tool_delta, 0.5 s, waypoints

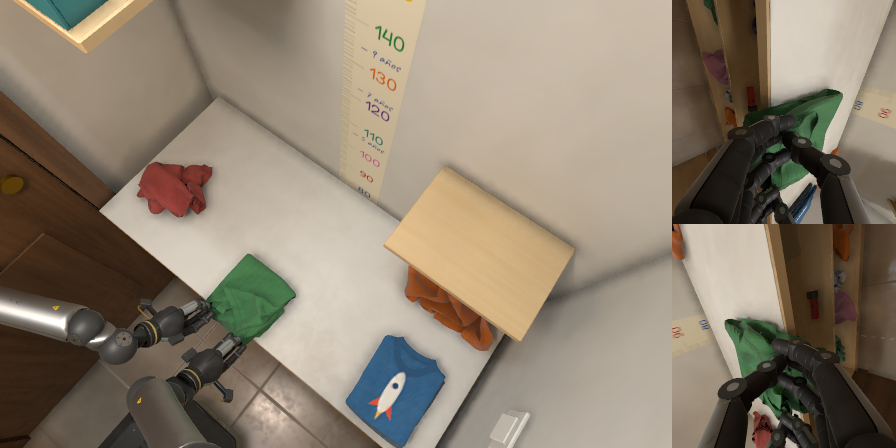R -249 1134 103, 42 71 57, -51 70 -49, 0, tips 0 -6 145, 23 -4 145, 0 11 148, -23 -2 144. L -335 1129 189, 55 70 46, 45 -71 54, 0, tips 0 7 145, 23 3 144, 0 -10 148, -23 3 144. Base. Camera 1176, 1 94 35, 100 -1 0

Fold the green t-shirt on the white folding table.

R500500500t500510495i500500500m500490496r500500501 L499499500501499500500t500490495i500500500m500510497r500499500 B500500500
